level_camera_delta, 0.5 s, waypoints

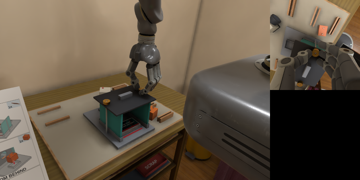R 49 327 677, -1 100 0, 88 1 -48, 19, tips 0 -21 176, 30 17 177, 0 22 179, -30 16 177. Base. Camera 504, 3 45 89, 100 -7 0

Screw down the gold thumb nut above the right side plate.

R501500500499630500485t500504499i500501500m500493498r500501500 B500500500
